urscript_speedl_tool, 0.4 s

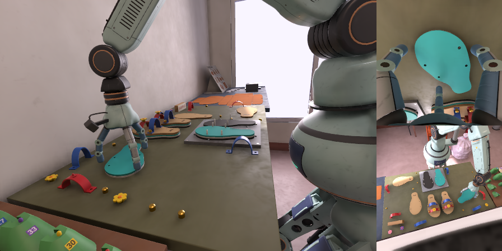R -190 223 491, 0 100 0, -56 0 83, 134, tips 0 -75 147, 65 37 147, -65 37 147. Base. Camera 254, -2 29 96, 100 8 0

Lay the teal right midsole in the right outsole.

speedl(in_tool([0.002, 0.006, 0.015, 0.00, 0.00, 0.00]), a=5)
rq_move(14)
set_thumb([0.000, 0.000, 0.000])
set_index([0.000, 0.000, 0.000])
set_middle([0.000, 0.000, 0.000])
set_base([0.000, 0.000, 0.000])
